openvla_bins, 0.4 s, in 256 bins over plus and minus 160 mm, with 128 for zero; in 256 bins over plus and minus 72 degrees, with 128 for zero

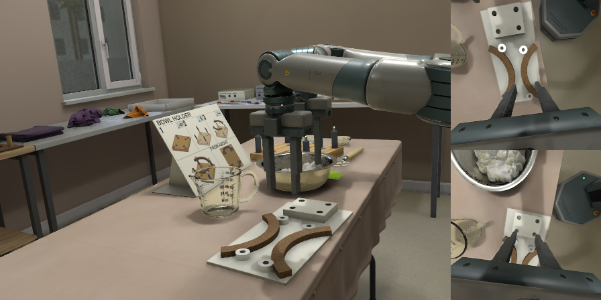R 221 24 1105, 8 97 22, 85 5 -53, 50. L 130 80 910, 8 97 22, 81 7 -58, 50. Base. Camera 445, -8 -97 -22

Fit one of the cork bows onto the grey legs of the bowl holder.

128 128 128 128 128 128 99 130 155 136 128 129 128 83 128 128 128
